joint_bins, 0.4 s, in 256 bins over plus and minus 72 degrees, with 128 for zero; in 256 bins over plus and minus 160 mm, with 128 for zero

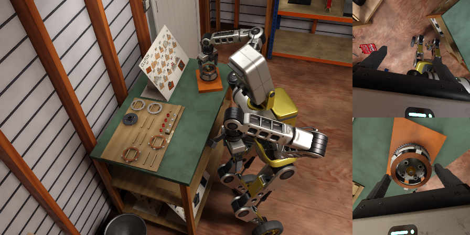R joints 70 138 -86 107 102 -77 38, 83 -600 122, 0 1 -100, -94 -34 0, 107. L joints 7 143 28 94 -30 109 -154, 283 288 466, 0 0 -100, 0 -100 0, 110. Torso joints 368. Base. Camera 573 967 1527, -10 -66 -75, -96 26 -10

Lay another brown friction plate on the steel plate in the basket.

129 127 125 128 127 131 128 244 128 128 128 128 128 128 128 255 128 128 128 128
